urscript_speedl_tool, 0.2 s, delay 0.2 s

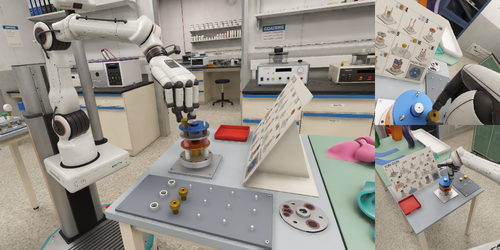R -25 198 641, 0 100 0, 66 0 -75, 10, tips 21 44 176, 22 88 179, 10 63 99, -14 58 89, -31 58 79. Base. Camera 373, -2 33 94, 100 7 0

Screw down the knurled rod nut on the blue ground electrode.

speedl(in_tool([0.000, 0.000, 0.000, 0.00, 0.00, 0.00]), a=5)
rq_move(246)
set_thumb([-0.054, 0.030, 0.001])
set_index([0.048, -0.030, 0.001])
set_middle([0.000, 0.000, 0.000])
set_ring([0.000, 0.000, 0.000])
set_little([0.000, 0.000, 0.000])
set_base([0.000, 0.000, 0.00])
